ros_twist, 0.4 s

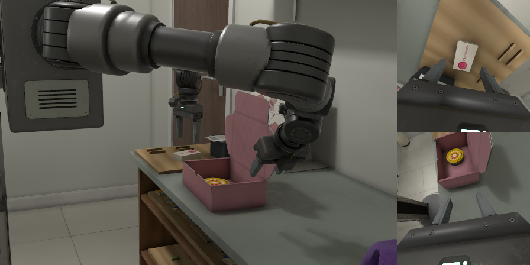R 511 -184 942, 5 70 -71, 100 -7 0, 56. L 545 400 892, 0 0 -100, -31 95 0, 80. Camera -58 -1097 1264, 39 90 -22, 92 -39 2

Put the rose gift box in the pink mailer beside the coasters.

right_twist: {linear: {x: 0.000, y: 0.000, z: 0.000}, angular: {x: 0.00, y: 0.00, z: 0.00}}
right_gripper: {position: 0.056}
left_twist: {linear: {x: -0.004, y: 0.003, z: -0.096}, angular: {x: 0.00, y: 0.00, z: -0.02}}
left_gripper: {position: 0.075}
